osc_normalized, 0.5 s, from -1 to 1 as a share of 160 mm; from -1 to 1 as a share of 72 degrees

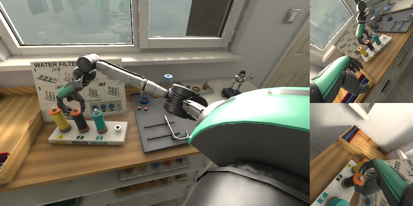R 591 -127 158, 0 -1 -100, 62 79 -1, 37, tips 15 21 124, 24 73 126, 6 73 125, -10 42 60, -22 40 55. L 496 154 261, -1 0 -100, -58 81 0, 50, tips 15 -14 124, 21 -79 125, 4 -79 125, -12 -80 122, -27 -82 109. Base. Head -45 37. Camera 94 -62 541, 52 -57 -64, -71 -70 5

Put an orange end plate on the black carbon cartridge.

[0.003, 0.000, 0.048, 0.000, 0.000, 0.000, 0.14, -0.001, -0.035, 0.001, 0.001, 0.037, 0.001, 0.000, 0.034, 0.003, 0.002, 0.003, 0.002, 0.000, 0.000, 0.000, 0.000, 0.000, 0.000, 0.000, 0.000, 0.000, -0.05, 0.000, 0.000, 0.000, 0.000, 0.000, 0.000, 0.000, 0.000, 0.000, 0.000, 0.000, 0.000, 0.000, 0.000, 0.000, 0.000, 0.000, 0.000, 0.000, 0.000]
